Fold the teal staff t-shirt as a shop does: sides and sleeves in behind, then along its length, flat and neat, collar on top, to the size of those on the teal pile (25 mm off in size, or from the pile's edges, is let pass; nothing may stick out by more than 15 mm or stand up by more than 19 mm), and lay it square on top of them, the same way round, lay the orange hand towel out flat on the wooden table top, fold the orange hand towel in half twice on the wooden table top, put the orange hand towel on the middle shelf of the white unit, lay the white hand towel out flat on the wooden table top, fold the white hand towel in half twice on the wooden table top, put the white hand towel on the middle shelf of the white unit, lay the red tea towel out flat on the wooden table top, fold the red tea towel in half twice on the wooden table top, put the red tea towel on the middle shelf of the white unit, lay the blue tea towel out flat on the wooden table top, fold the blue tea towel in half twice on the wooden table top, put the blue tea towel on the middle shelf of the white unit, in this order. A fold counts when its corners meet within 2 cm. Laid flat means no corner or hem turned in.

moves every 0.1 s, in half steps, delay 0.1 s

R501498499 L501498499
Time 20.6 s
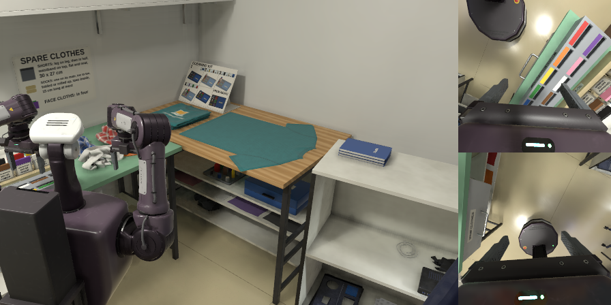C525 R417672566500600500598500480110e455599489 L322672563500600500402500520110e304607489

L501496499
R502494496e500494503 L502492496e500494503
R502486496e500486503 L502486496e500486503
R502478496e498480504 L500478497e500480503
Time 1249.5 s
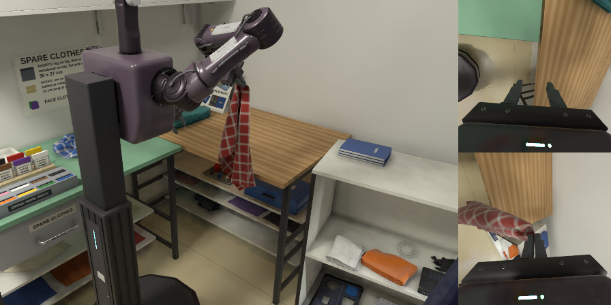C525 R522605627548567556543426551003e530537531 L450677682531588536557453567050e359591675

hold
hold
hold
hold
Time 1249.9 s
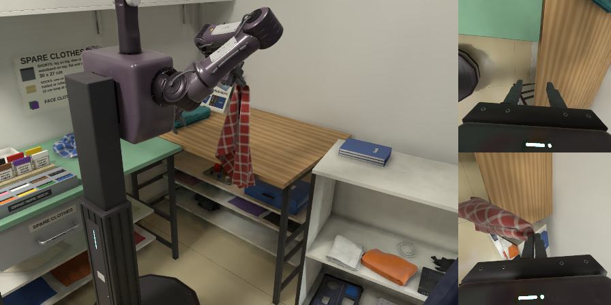C525 R522605627548567556543426551003e530537531 L450677682531588536557453567050e359591675

hold
hold
hold
hold
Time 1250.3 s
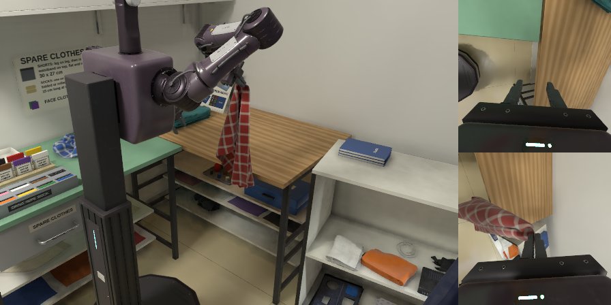C525 R522605627548567556543426551003e530537531 L450677682531588536557453567050e359591675

hold
hold
hold
hold
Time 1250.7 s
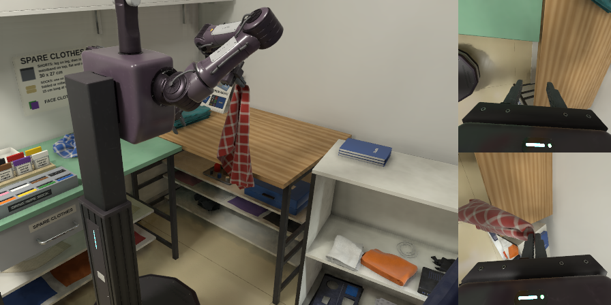C525 R522605627548567556543426551003e530537531 L450677682531588536557453567050e359591675

hold
hold
hold
hold
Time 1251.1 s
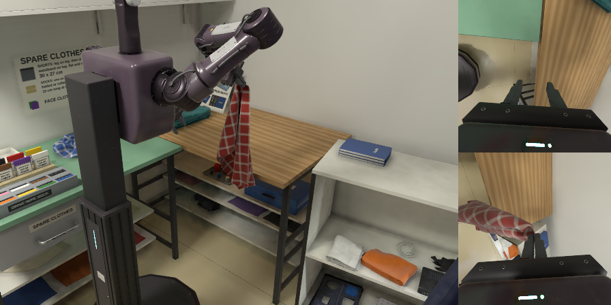C525 R522605627548567556543426551003e530537531 L450677682531588536557453567050e359591675

hold
hold
hold
hold
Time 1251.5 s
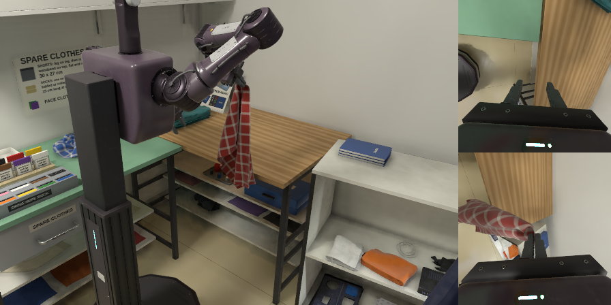C525 R522605627548567556543426551003e530537531 L450677682531588536557453567050e359591675

hold
hold
hold
hold
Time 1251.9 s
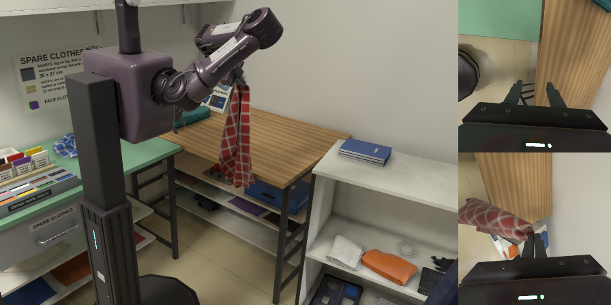C525 R522605627548567556543426551003e530537531 L450677682531588536557453567050e359591675

hold
hold
hold
hold
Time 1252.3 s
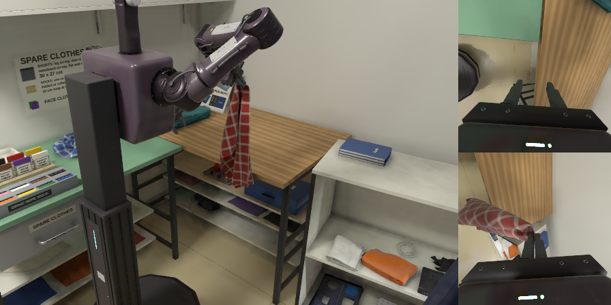C525 R522605627548567556543426551003e530537531 L450677682531588536557453567050e359591675

hold
hold
hold
hold
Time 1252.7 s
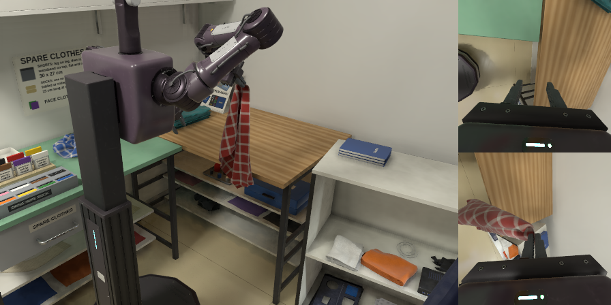C525 R522605627548567556543426551003e530537531 L450677682531588536557453567050e359591675

hold
hold
hold
hold
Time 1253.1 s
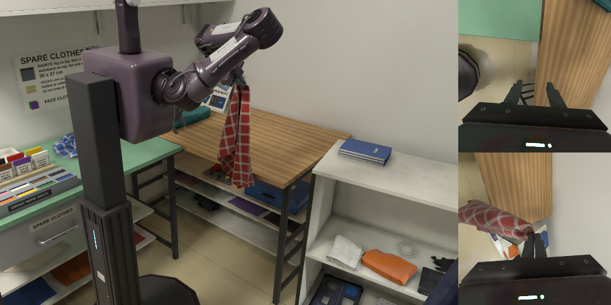C525 R522605627548567556543426551003e530537531 L450677682531588536557453567050e359591675

hold
hold
hold
hold
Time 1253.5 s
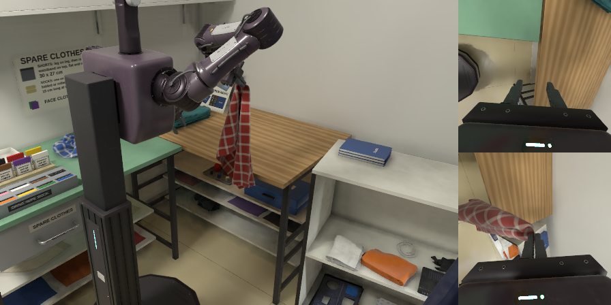C525 R522605627548567556543426551003e530537531 L450677682531588536557453567050e359591675

hold
hold
hold
hold
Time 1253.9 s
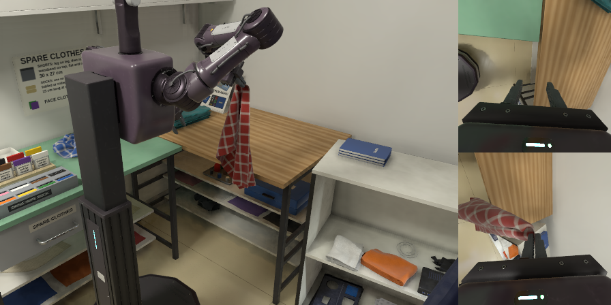C525 R522605627548567556543426551003e530537531 L450677682531588536557453567050e359591675

hold
hold
hold
hold
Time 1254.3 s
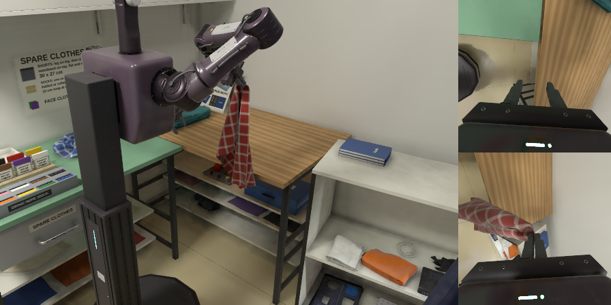C525 R522605627548567556543426551003e530537531 L450677682531588536557453567050e359591675

hold
hold
hold
hold
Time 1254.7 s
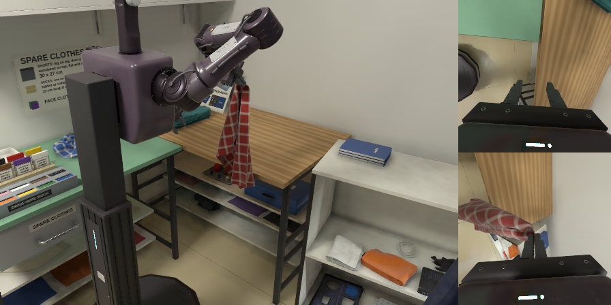C525 R522605627548567556543426551003e530537531 L450677682531588536557453567050e359591675

hold
hold
hold
hold
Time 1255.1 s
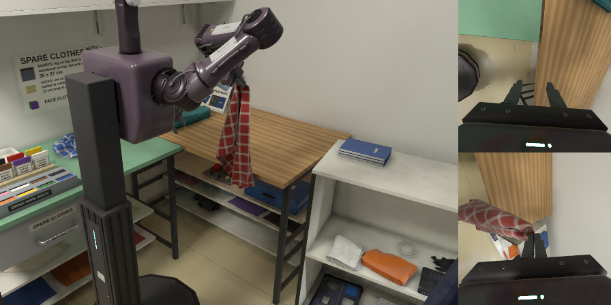C525 R522605627548567556543426551003e530537531 L450677682531588536557453567050e359591675

hold
hold
hold
hold
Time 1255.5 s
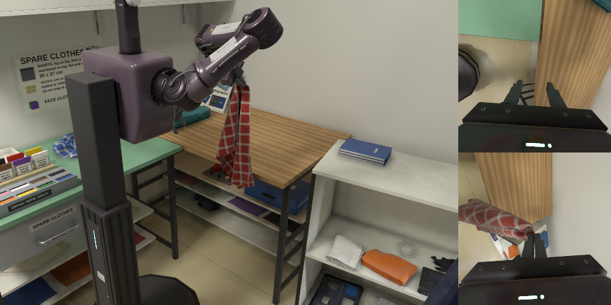C525 R522605627548567556543426551003e530537531 L450677682531588536557453567050e359591675

hold
hold
hold
hold
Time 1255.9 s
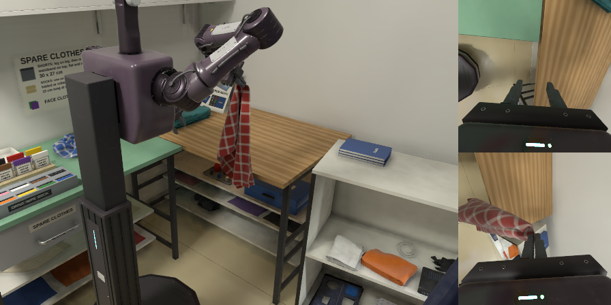C525 R522605627548567556543426551003e530537531 L450677682531588536557453567050e359591675

hold
hold
hold
hold
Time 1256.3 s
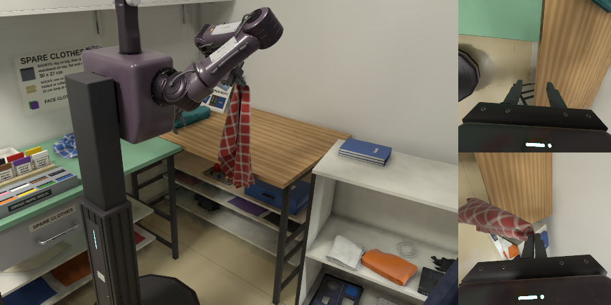C525 R522605627548567556543426551003e530537531 L450677682531588536557453567050e359591675

hold
hold
hold
hold
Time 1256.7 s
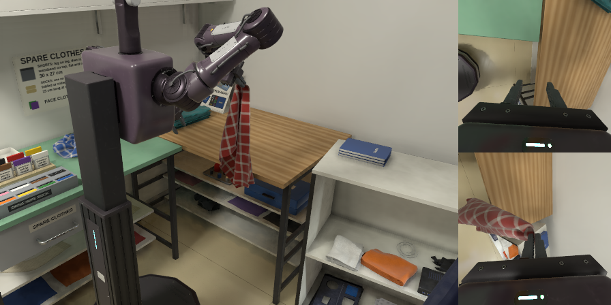C525 R522605627548567556543426551003e530537531 L450677682531588536557453567050e359591675

hold
hold
hold
hold
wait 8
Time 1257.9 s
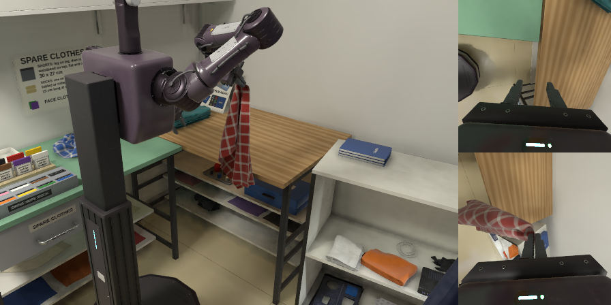C525 R522605627548567556543426551003e530537531 L450677682531588536557453567050e359591675

hold
hold
hold
hold
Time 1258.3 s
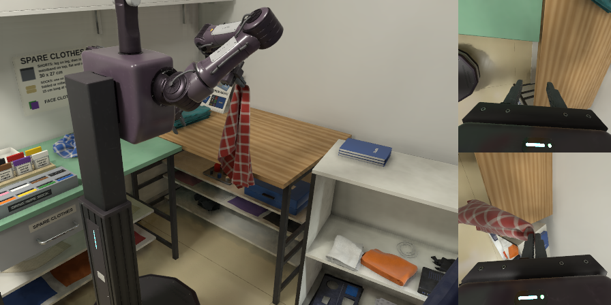C525 R522605627548567556543426551003e530537531 L450677682531588536557453567050e359591675

hold
hold
hold
hold
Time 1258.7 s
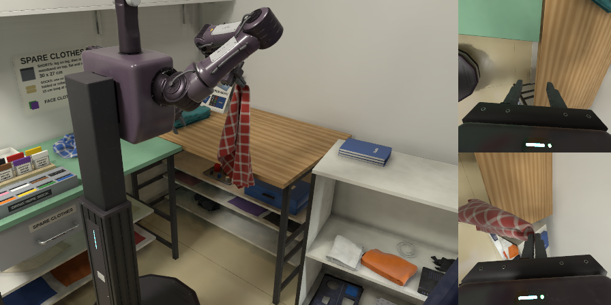C525 R522605627548567556543426551003e530537531 L450677682531588536557453567050e359591675

hold
hold
hold
hold
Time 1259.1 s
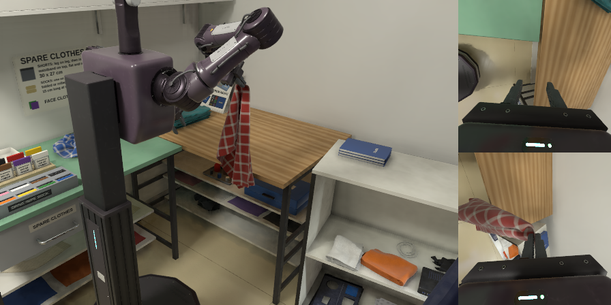C525 R522605627548567556543426551003e530537531 L450677682531588536557453567050e359591675

hold
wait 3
R500498497497496497500 L500500494497500500500
R500498494492490494500 L501502492492500499500
R500498494489484491500 L502506487485500498500
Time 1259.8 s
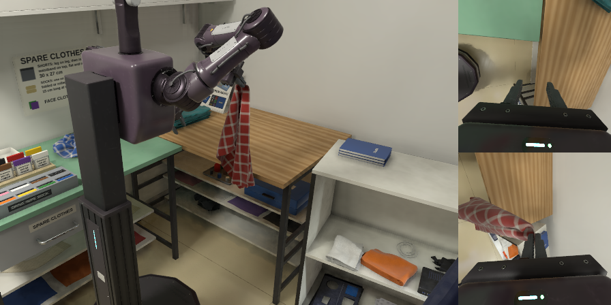C525 R522605627548568556539426555003e530537531 L450677682531589533557455569050e359591675

R502498493487480488500 L502506485483500496500
R501498492485478486500 L501508483482500497500
R499496493485476486500 L501508483482500497500
R500496494485476486500 L503508482482500497500
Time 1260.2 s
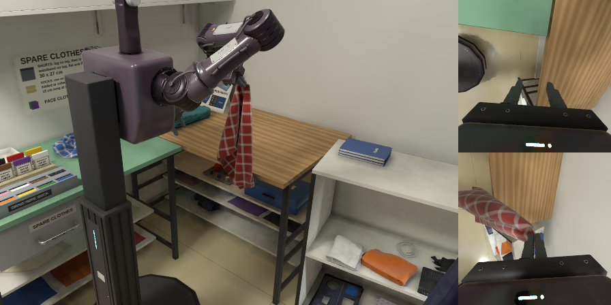C525 R523604626546569556525429566003e531538528 L450679679532592522556463574050e357591674

R502498493485478486500 L504508483482500497500
R502498493484478485500 L502508485480500496500
R502496493484478485500 L502508485480500496500
R500496494484478488500e498496494 L502508485482500497500
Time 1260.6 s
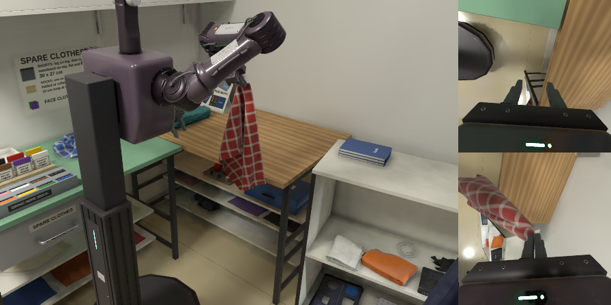C525 R523604625543571556502438578003e531539526 L451682675535593507555474579050e356592674

R500498494484478488500 L504508483482500497500
R502498493485478486500 L504508483482500497500
R501498492485478486500 L504508483482500497500
R500496494485478486500 L504508483480500496500
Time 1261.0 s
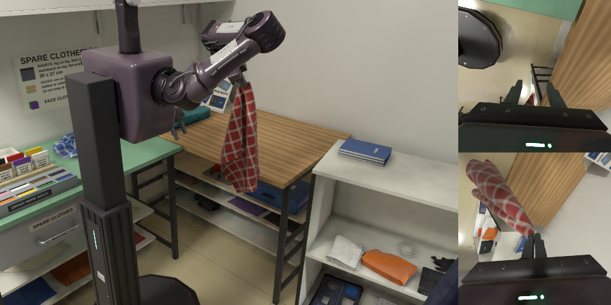C525 R523604624541574554482449584003e531538524 L452684672536593494555484582050e357593674

R500496494485478486500 L504510486480500496500
R499498493485478486500 L504510486482500497500
R501498492485478486500 L505508485482500497500
R502498493485478486500 L505508485483500496500
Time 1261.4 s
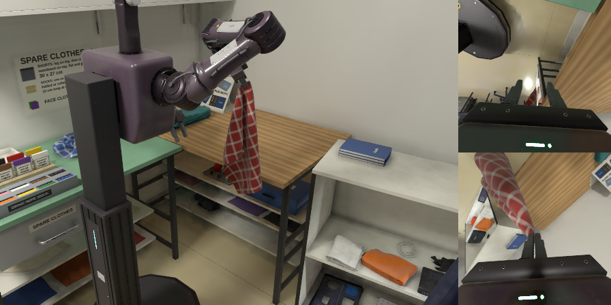C525 R524603624540575552463461584003e531538524 L453686669539590480554495584050e358594674

R502496493485478486500 L504510486486500494500
R499496493487476488500e495498497 L505510485488498489500
R499496493487476488500 L504510486489496488500
R499496493487474488500 L504510486492496488500
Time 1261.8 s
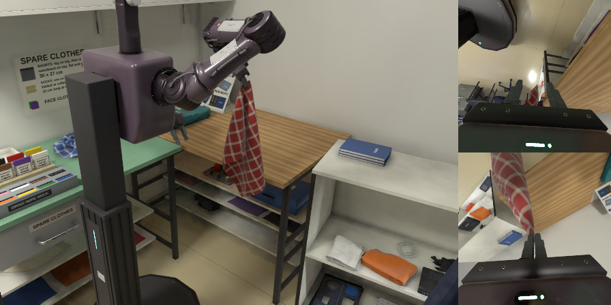C525 R524603623538577551447473581003e530538522 L454688667544586473553500585050e356596673

R502498493488474489500 L504512486494498487500
R502498493488476489500 L505512488492498485500
R502498493487476488500 L505512488492496485500
R499496493487476488500 L505512488494496487500
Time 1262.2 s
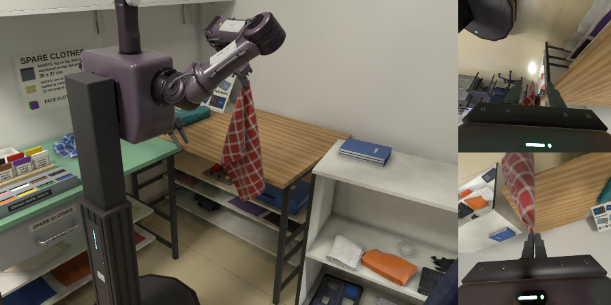C525 R524603622535579550429488569003e530539521 L456691664554578469551499586050e354598672

R499496493488476489500 L502510487494496487500
L501504492
R499498496499496499500
R500500497
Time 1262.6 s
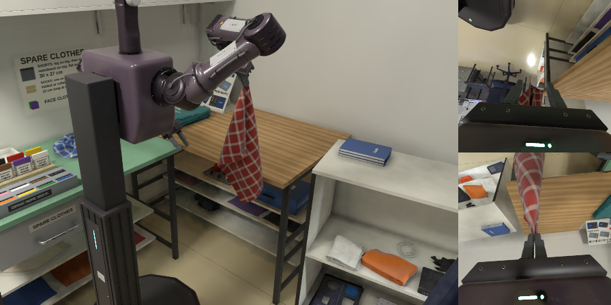C525 R524602621534580549421496561003e530539520 L456693663559574467550499587050e353600671

R500500497 L501500499
hold
hold
R499498496495490494500e494492500 L501504492498498494500
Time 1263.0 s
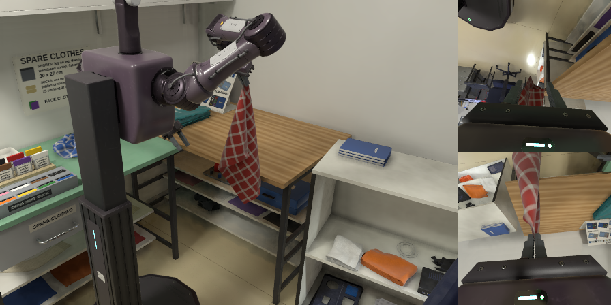C525 R524603621534580549421496561003e530539520 L456693663559574467550499587050e353600671

R499496493488478489500 L504510486492496488500
R499496493487474488500 L505512485491496487500
R500496494488474489500 L508510488494498487500
R502498493488476489500 L508512488494498487500
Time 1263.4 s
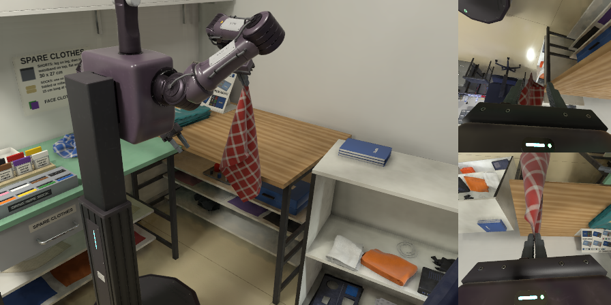C525 R524602621532582547411508546003e530539519 L458696660566566465547499588050e353602670

R502498493487476488500 L506512486492496485500
R501498492487474488500 L508510485492496485500
R499498493488474489500 L509510486494496487500
R500498494488476489500 L511510485494496487500e511516501
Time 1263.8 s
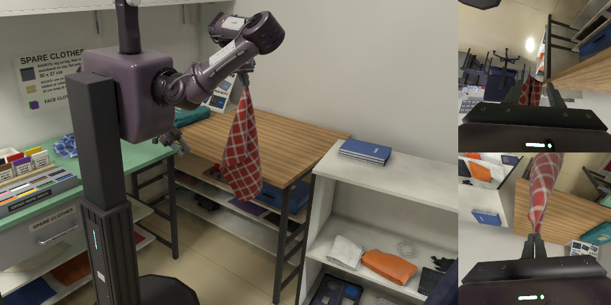C525 R525602620530584545406518529003e529538519 L459698658573558463545500589050e353606669

R500500494489476488500 L511510485494496487500
R500500494489474488500 L511510485494496487500
R500498494491472490500 L509510484494496487500
R502498493492472488500e511514498 L512508484495498486500
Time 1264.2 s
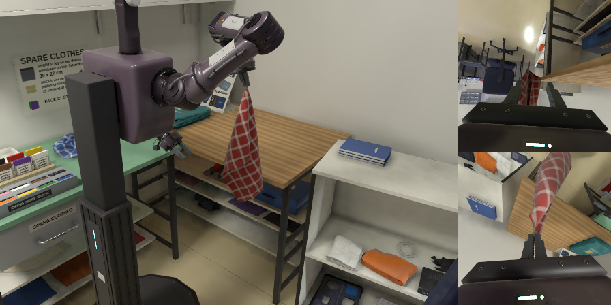C525 R525602619528585544405529505003e529538518 L462701655580547463543500591050e355610669

R501498492492474488500 L514510482495498486500
R500500494491474490500 L515510481494496487500
R499498496491474490500 L515510481494496487500
R498498494492472488500 L515510481497496487500
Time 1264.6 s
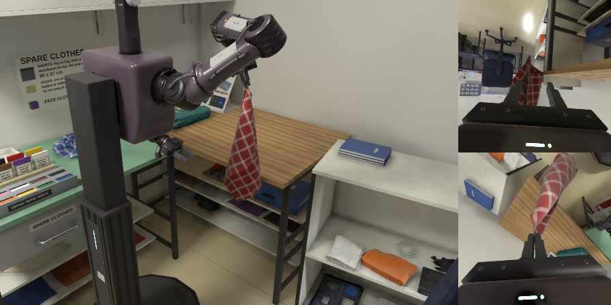C525 R525602618527586544408536486003e531540518 L465703652584538462541500591050e357617667

R499498493492472488500 L517508480497496487500
R500498494491474490500 L518508481494498487500
R500498494491474490500 L520508480494498487500
R500500494492472488500 L520508480494496487500
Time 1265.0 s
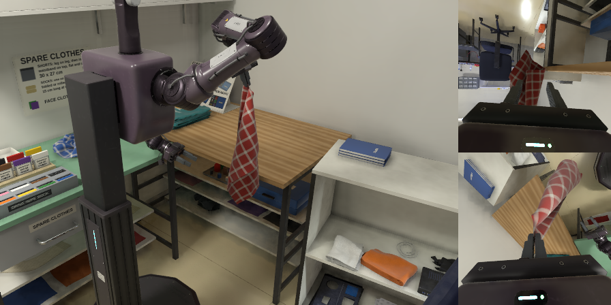C525 R526602617525586544418543463003e531541517 L470706647589527463539499592050e361624665

R500500494492472488500 L520508480495496486500
R500498494491474490500 L518510478497496487500
R499498496491474490500 L520508477494496487500
R499498496492474488500 L521508479494496487500
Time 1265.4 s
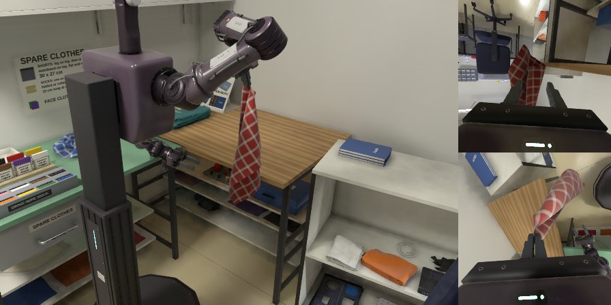C525 R526602617523587543431546444003e531541516 L474708643592516465536500593050e364632660

R499498496494474490500e496496498 L522508480495498488500
R499498496493478493500 L518506484496498490500
R499498496495486494500 L512504487498498491500
R499500496497492497500
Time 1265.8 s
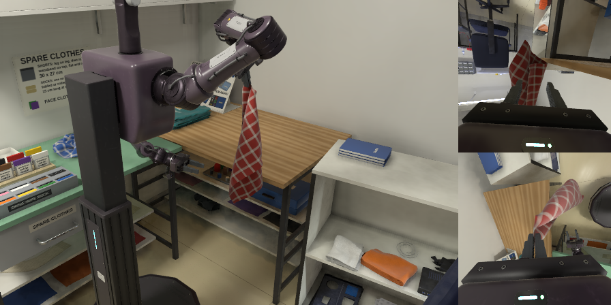C525 R526602616522588542444547431003e530540515 L478709639594507465535500594050e368638655

L500500497
R499498499
hold
hold
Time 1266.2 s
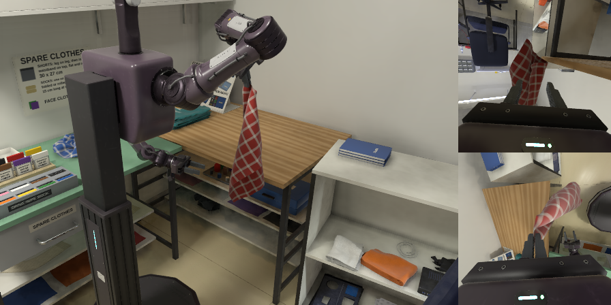C525 R526602616521588542446547430003e530541515 L479710639594507466534500594050e369638655

hold
hold
R497500500 L499498501
hold
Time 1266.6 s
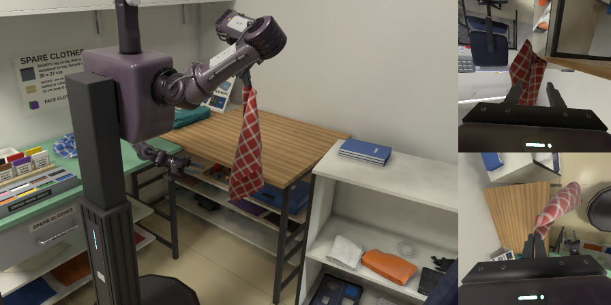C525 R526602617522588542446547430003e530541515 L479710639594507466534500594050e369638655

hold
hold
hold
hold
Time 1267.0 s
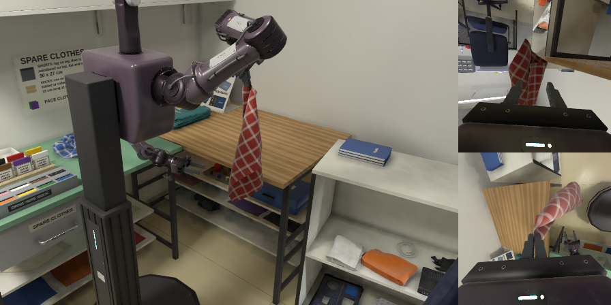C525 R526602617522588542446547430003e530541515 L479710640594507466534500594050e369638655

hold
hold
hold
hold
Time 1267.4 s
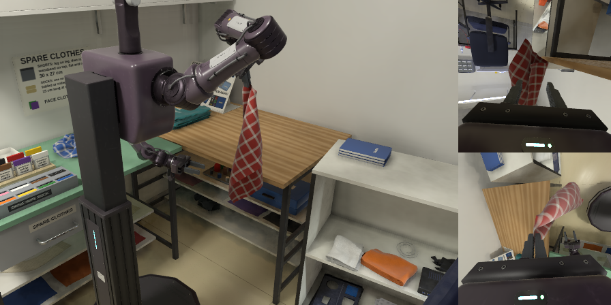C525 R526602617522588542446547430003e530541515 L479710640594507466534500594050e369638655

hold
hold
hold
hold
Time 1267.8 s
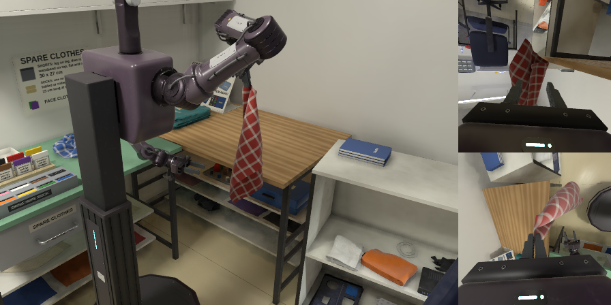C525 R526602617522588542446547430003e530541515 L479710639594507466534500594050e369638655

hold
hold
hold
hold
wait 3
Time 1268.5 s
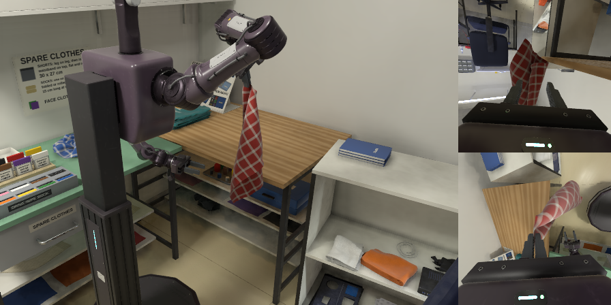C525 R526602617522588542446547430003e530541515 L479710639594507466534500594050e369638655

hold
hold
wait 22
L502498487500494500500
L506496473500488500497
